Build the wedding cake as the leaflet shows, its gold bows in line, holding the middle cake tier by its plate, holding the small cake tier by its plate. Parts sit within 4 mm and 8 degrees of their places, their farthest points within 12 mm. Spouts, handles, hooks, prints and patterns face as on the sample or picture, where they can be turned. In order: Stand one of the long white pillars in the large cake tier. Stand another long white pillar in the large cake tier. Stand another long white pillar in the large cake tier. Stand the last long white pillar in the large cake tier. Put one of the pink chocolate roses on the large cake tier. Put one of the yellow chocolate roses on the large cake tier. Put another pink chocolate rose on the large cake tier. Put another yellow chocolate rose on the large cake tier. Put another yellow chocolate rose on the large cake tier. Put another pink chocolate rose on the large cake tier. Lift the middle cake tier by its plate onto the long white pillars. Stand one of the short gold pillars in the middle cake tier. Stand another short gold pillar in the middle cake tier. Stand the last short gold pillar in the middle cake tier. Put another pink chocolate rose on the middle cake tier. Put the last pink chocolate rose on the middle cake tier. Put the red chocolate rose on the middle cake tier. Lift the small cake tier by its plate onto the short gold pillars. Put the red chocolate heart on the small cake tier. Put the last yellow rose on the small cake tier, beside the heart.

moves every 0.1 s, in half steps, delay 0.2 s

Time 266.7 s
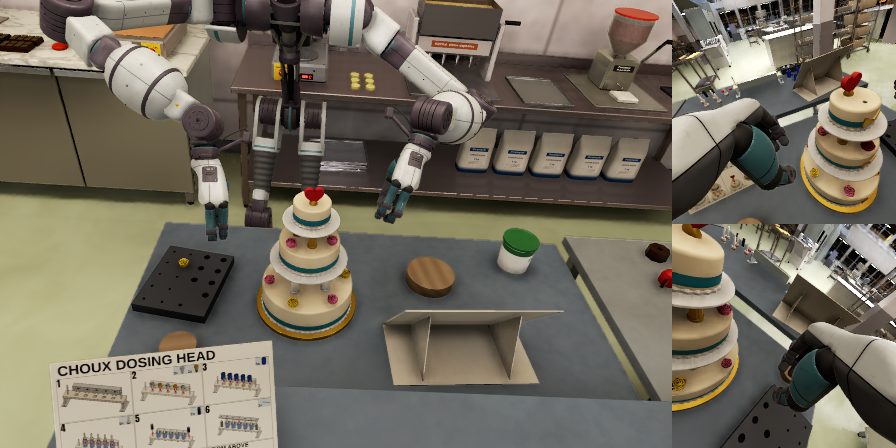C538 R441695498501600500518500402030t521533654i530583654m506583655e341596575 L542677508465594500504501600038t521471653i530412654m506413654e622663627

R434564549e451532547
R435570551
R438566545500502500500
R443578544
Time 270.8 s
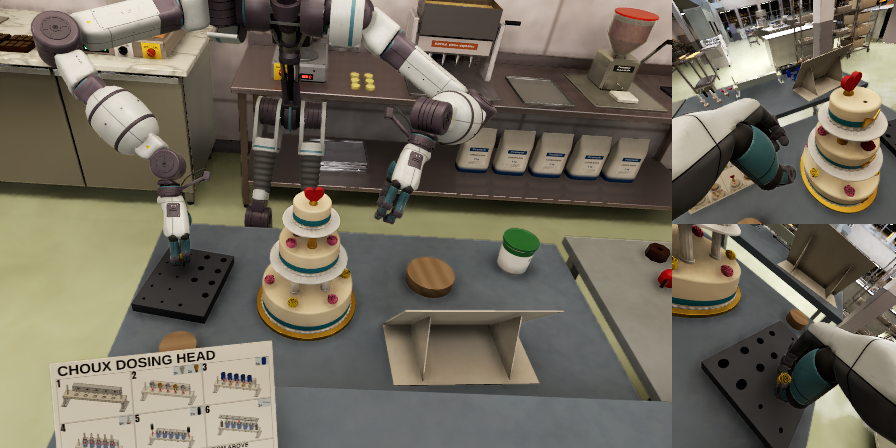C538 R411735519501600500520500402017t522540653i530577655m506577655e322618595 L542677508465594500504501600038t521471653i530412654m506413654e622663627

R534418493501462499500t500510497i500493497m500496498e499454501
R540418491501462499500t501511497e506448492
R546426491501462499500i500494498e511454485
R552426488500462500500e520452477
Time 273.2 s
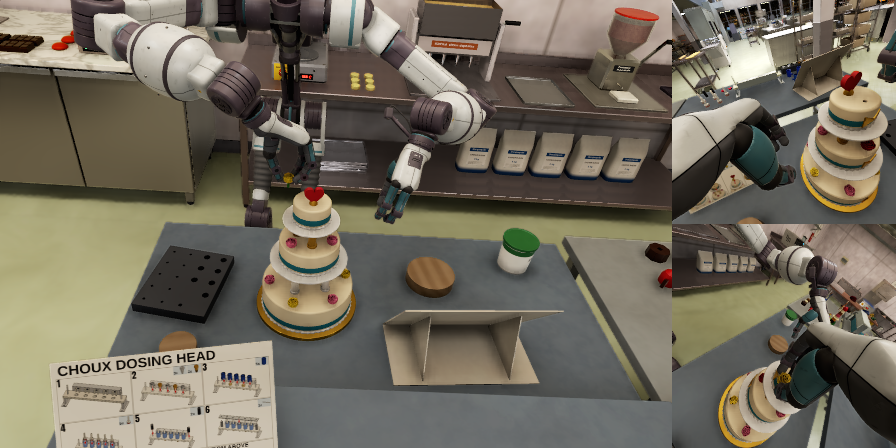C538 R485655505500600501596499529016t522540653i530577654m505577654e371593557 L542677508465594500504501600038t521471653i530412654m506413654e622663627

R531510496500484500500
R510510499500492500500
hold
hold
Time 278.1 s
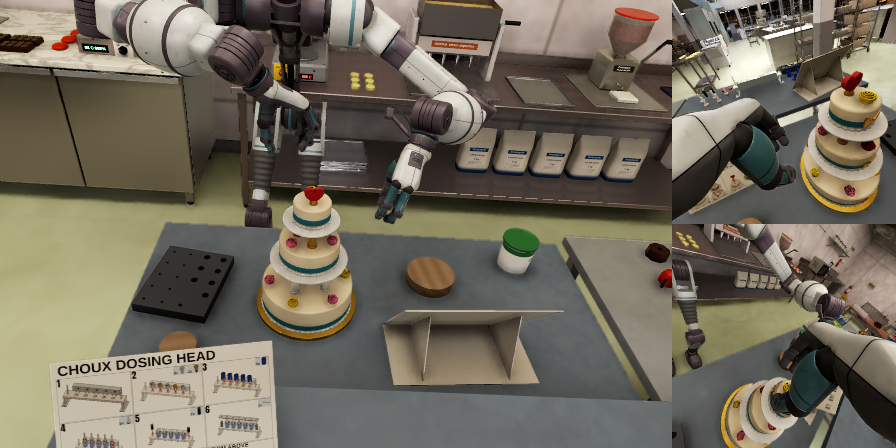C538 R481639510500600500587500549050t521523653i530593655m506593655e371587558 L542677508465594500504501600038t521471653i530412654m506413654e622662627

hold
hold
hold
hold
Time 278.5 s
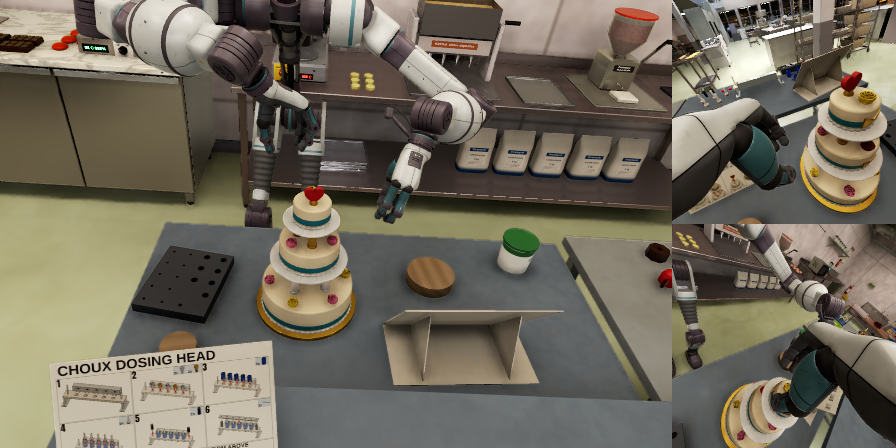C538 R481639510500600500587499549050t521523653i530593655m506593655e371587558 L542677508465594500504501600038t521471653i530412654m506413654e622662627

hold
hold
hold
hold
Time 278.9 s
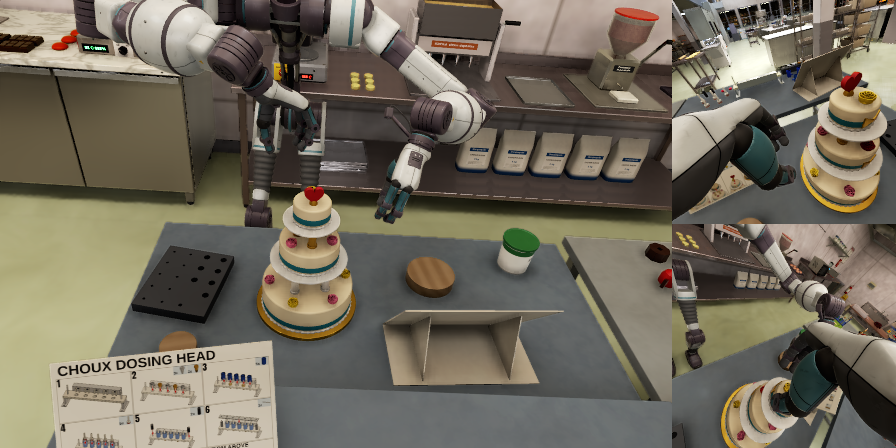C538 R481639510500600500587499549050t521523653i530593655m506593655e371587558 L542677508465594500504501600038t521471653i530412654m506413654e622662627

hold
hold
hold
hold
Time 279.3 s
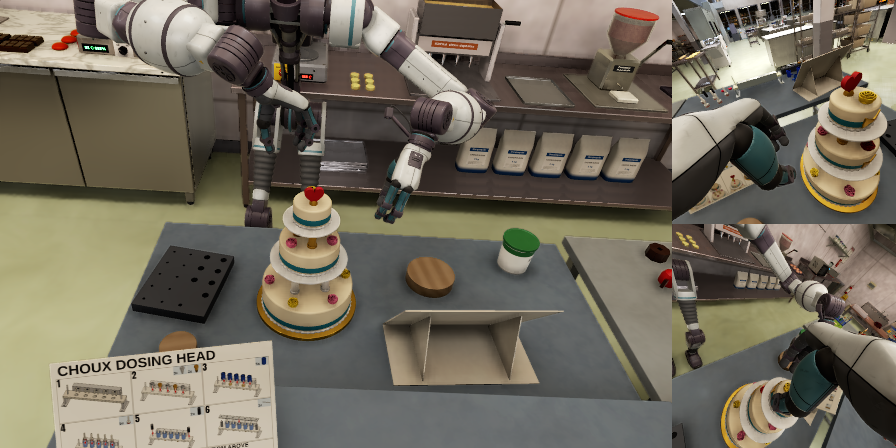C538 R481639510500600500587499549050t521523653i530593655m506593655e371587558 L542677508465594500504501600038t521471653i530412654m506413654e622662627

done
